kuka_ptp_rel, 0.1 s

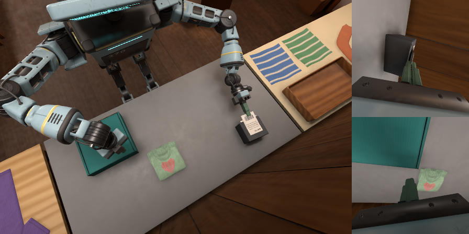R joints 146 40 -118 93 107 -69 26, 582 -230 180, 16 9 -98, -35 94 3, 0. L joints 101 62 -100 83 -52 -22 51, 707 422 85, 98 -14 -18, 17 -2 98, 0. Torso joints 373. Base. Camera 794 -101 956, -28 19 -94, 49 87 2

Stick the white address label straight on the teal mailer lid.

R: GRIP(1.6)
L: PTP_REL {A1 1.33, A2 0.15, A3 -1.04, A4 0.36, A5 2.71, A6 0.73, A7 -1.89}
L: GRIP(4.8)
